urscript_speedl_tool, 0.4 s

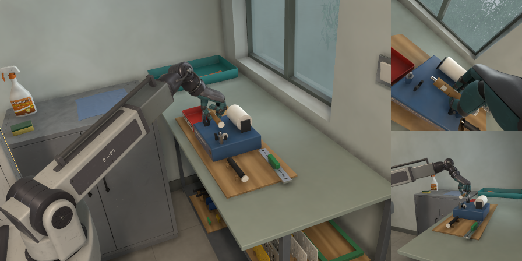R -1 637 1217, 0 100 0, 95 0 32, 14, tips 15 31 122, 23 59 122, 6 60 123, -8 28 65, -16 31 57. Camera 787, -6 49 87, 99 11 0

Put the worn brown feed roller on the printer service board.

speedl(in_tool([-0.210, 0.076, -0.009, 0.00, 0.00, 0.00]), a=5)
rq_move(255)
set_thumb([0.000, 0.000, 0.000])
set_index([0.000, 0.000, 0.000])
set_middle([0.000, 0.000, 0.000])
set_ring([-0.001, 0.001, -0.002])
set_little([0.000, 0.000, 0.000])
